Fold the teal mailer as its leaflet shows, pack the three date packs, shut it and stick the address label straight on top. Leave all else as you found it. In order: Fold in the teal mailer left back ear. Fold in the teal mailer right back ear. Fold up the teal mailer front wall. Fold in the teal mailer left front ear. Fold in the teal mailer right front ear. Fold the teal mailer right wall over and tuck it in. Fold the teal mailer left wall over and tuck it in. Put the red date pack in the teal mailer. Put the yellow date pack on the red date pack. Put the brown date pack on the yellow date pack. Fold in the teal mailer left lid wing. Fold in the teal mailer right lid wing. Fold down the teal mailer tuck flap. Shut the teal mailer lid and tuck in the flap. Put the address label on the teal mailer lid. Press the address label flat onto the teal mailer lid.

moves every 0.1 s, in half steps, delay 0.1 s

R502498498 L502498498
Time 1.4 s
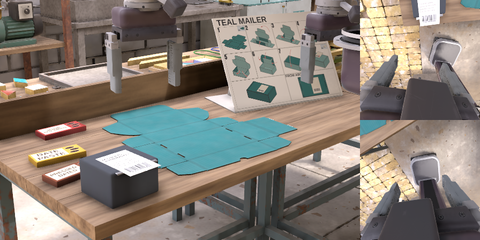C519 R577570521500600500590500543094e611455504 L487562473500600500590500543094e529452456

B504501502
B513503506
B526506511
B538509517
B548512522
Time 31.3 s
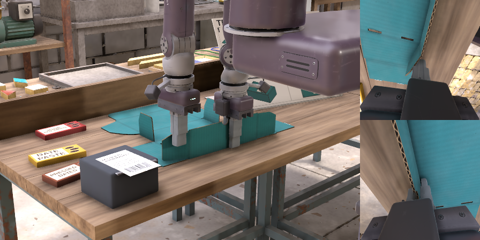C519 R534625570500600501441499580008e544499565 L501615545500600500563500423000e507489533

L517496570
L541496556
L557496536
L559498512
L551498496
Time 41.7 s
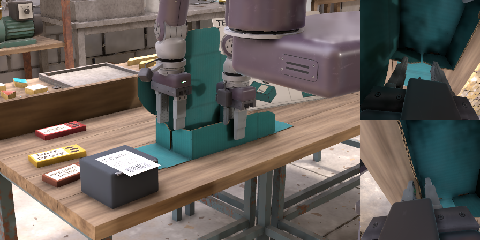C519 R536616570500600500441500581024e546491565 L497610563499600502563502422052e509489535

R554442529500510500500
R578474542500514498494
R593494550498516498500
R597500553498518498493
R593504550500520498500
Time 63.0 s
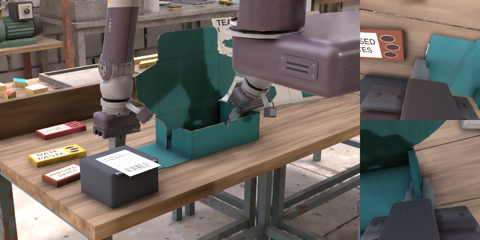C519 R538622600470586542579497561014e570507563 L466626538497600497578504562000e485503522

L516454511503502496500
L527448519508502491500
L536448526513500484500
L547456536516500476500
L556468542519502473500
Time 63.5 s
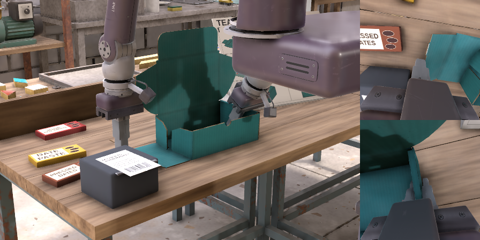C519 R538622600470586542579497561014e570507564 L470615541501600502578498562000e487492522

L555498544523502471500
L546530538525500472500
L524550524517500481500
L507556505505500493500
L499558494492500511500
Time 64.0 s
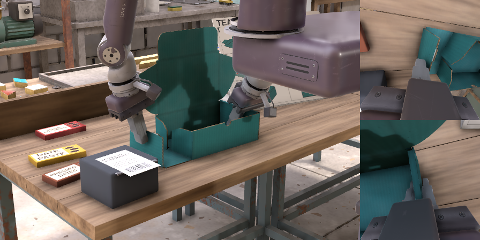C519 R538622600470586542579497561014e570507563 L480616549522596517575472560000e487497519

L497554493484500522500
L504534503486500520500
L511512510
L513488508505500493500
L513474508518500477500
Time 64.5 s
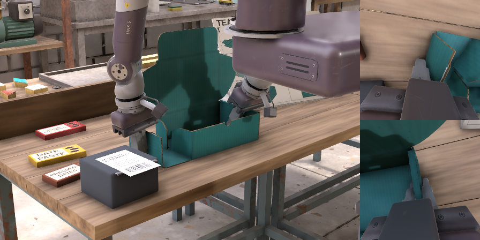C519 R538622600470586542579497561014e570507564 L480626549512599510577485561000e489504525

L514462511528500466500
L518456513530500465514
L523456518526500468500
L530458525521500473538
L543468534515500484500
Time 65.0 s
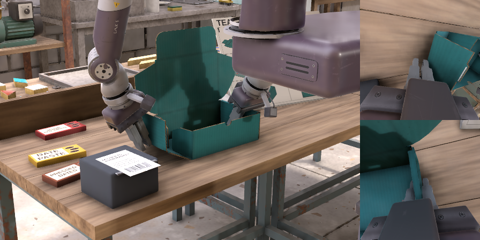C519 R538622600470586542579498562014e571507564 L482617550536589528570455555013e484503515

L543472534510500491500
L529482523
L511490510
hold
hold
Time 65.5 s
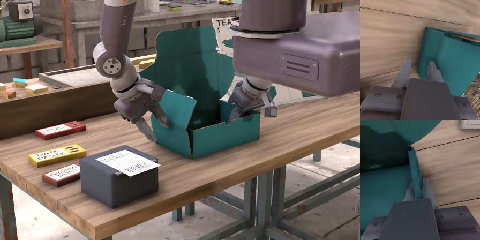C519 R538622601470586542579498562014e570507564 L490612556543584534566446552037e486501517

hold
hold
L503476509503500496505
L507456517506498491512
L520458528511498486500
